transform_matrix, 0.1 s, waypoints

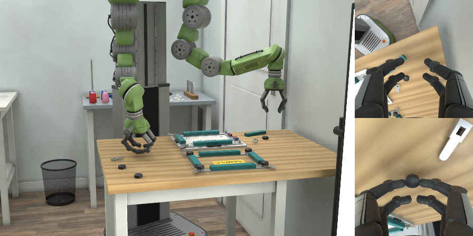R 374 -296 20, -15 23 -96, -82 -57 0, 24, tips 18 -22 130, 18 18 130, -18 12 129, -18 -13 129. L 414 392 117, 0 0 -100, 71 71 0, 41, tips 19 29 147, 18 -28 147, -18 -28 146, -18 29 146. Base. Camera 1862 -1165 509, -80 56 -20, 57 82 0
right matrix: 0.545 -0.824 -0.154 0.374 -0.792 -0.566 0.229 -0.296 -0.276 -0.003 -0.961 0.020; gripper: 0.024; thumb: 0.018 -0.022 0.130; index: 0.018 0.018 0.130; middle: -0.018 0.012 0.129; ring: -0.018 -0.013 0.129
left matrix: -0.706 0.708 -0.002 0.414 0.708 0.706 -0.001 0.392 0.001 -0.002 -1.000 0.117; gripper: 0.041; thumb: 0.019 0.029 0.147; index: 0.018 -0.028 0.147; middle: -0.018 -0.028 0.146; ring: -0.018 0.029 0.146
base: 0.000 0.000 0.000

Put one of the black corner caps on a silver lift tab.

right matrix: 0.801 -0.553 -0.231 0.358 -0.531 -0.833 0.154 -0.212 -0.278 -0.001 -0.961 0.051; gripper: 0.009; thumb: 0.018 -0.020 0.129; index: 0.018 0.015 0.129; middle: -0.018 0.015 0.130; ring: -0.018 -0.016 0.130
left matrix: -0.707 0.707 0.002 0.414 0.707 0.707 -0.004 0.393 -0.005 -0.001 -1.000 0.116; gripper: 0.042; index: 0.018 -0.029 0.147
